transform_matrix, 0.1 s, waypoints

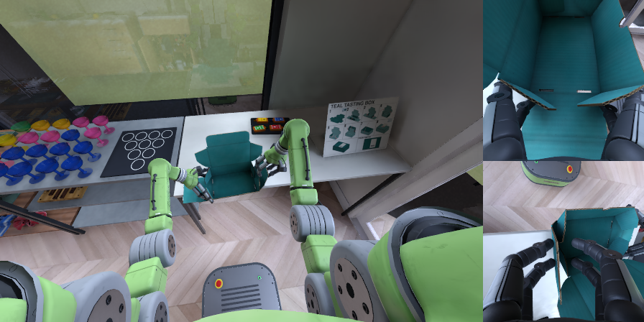R 514 -162 885, -2 36 -93, -6 93 36, 26, tips 18 -22 147, 18 21 147, -18 21 147, -18 -21 146. L 531 100 789, 6 -67 -74, -100 -8 -2, 126, tips 14 100 132, 18 -87 141, -18 -53 148, -18 67 146. Base. Head -7 52. Camera 103 -10 1501, 62 -7 -78, -12 -99 0
right matrix: -0.998 -0.058 -0.017 0.514 -0.060 0.929 0.365 -0.162 -0.005 0.365 -0.931 0.885; gripper: 0.026; thumb: 0.018 -0.022 0.147; index: 0.018 0.021 0.147; middle: -0.018 0.021 0.147; ring: -0.018 -0.021 0.146
left matrix: 0.043 -0.997 0.065 0.531 -0.737 -0.075 -0.672 0.100 0.675 -0.019 -0.738 0.789; gripper: 0.126; thumb: 0.014 0.100 0.132; index: 0.018 -0.087 0.141; middle: -0.018 -0.053 0.148; ring: -0.018 0.067 0.146
base: 0.000 0.000 0.000
head: -0.119 0.902

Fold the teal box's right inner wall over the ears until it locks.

right matrix: -0.998 -0.058 -0.017 0.515 -0.060 0.951 0.303 -0.141 -0.002 0.304 -0.953 0.888; thumb: 0.018 -0.021 0.146; middle: -0.018 0.020 0.146; ring: -0.018 -0.019 0.146
left matrix: 0.051 -0.997 0.049 0.527 -0.738 -0.071 -0.671 0.098 0.673 -0.002 -0.740 0.772; thumb: 0.017 0.090 0.139; index: 0.018 -0.083 0.144; middle: -0.018 -0.052 0.149; ring: -0.018 0.065 0.148
head: -0.117 0.901
